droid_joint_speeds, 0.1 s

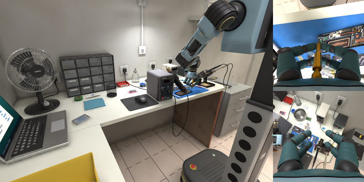R joints 74 80 -59 134 79 -68 121, 470 -222 1168, 58 27 -77, 42 -91 0, 35, tips 19 -26 131, 19 26 131, -19 26 131, -19 -26 131. L joints 40 1 -72 68 -142 83 144, 410 -44 789, 0 0 -100, 14 99 0, 5, tips 19 10 109, 19 -11 109, -19 -6 107, -19 6 107. Torso joints 784. Base. Camera -353 844 1214, 82 -41 -39, -46 -89 -2

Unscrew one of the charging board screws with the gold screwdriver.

[0.00, 0.00, 0.00, 0.00, 0.00, 0.00, 0.00, 0.69, 0.000, 0.000, 0.000, 0.000, 0.000, 0.000, 0.000, 0.000, 0.000, 0.000, 0.000, 0.000, -0.01, 0.00, -0.02, -0.03, 0.01, -0.03, -0.06, 1.00, 0.000, 0.007, 0.009, 0.000, -0.013, 0.014, 0.000, -0.016, 0.009, 0.000, 0.016, 0.009, 0.000, 0.000, 0.000, 0.00]
